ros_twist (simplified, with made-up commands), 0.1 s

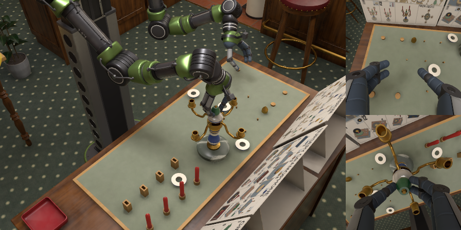R 662 -24 236, 0 -5 -100, -25 -97 5, 24, tips 0 -22 145, 12 20 146, -12 20 146. L 522 332 162, 58 0 -82, 0 -100 0, 59, tips 0 39 145, 12 -37 147, -12 -37 147. Base. Camera 1182 -725 1112, -50 48 -72, 72 70 -4

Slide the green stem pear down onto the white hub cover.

right_twist: {linear: {x: -0.002, y: 0.001, z: -0.012}, angular: {x: 0.00, y: 0.00, z: 0.00}}
right_gripper: {position: 0.010}
right_thumb: {thumb_x: 0.000, thumb_y: -0.039, thumb_z: 0.010}
right_index: {index_x: 0.000, index_y: 0.032, index_z: 0.007}
right_middle: {middle_x: 0.000, middle_y: 0.037, middle_z: 0.008}
left_twist: {linear: {x: 0.000, y: 0.000, z: 0.000}, angular: {x: 0.00, y: 0.00, z: 0.00}}
left_gripper: {position: 0.060}
left_thumb: {thumb_x: 0.000, thumb_y: 0.000, thumb_z: 0.000}
left_index: {index_x: 0.000, index_y: 0.000, index_z: 0.000}
left_middle: {middle_x: 0.000, middle_y: 0.000, middle_z: 0.000}
cmd_vel: {linear: {x: 0.000, y: 0.000}, angular: {z: 0.00}}
